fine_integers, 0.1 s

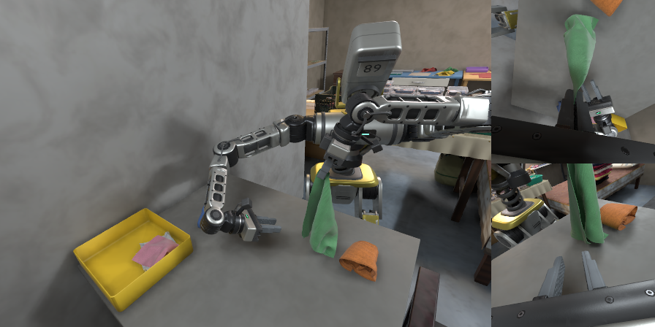R 391 -270 102, -46 80 -40, 87 50 0, 28. L 353 -132 277, -8 -37 -93, 98 -21 0, 2. Base. Camera 982 -187 637, -86 -23 -45, -22 97 -8
39146,-27036,10237,-10254,-17642,-6691,2819,35283,-13191,27740,22301,18023,-4393,180,0,0,0

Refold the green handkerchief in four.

38735,-25219,9215,-9382,-17619,-6344,2819,35389,-13475,28343,22428,17883,-4430,387,0,-1,2
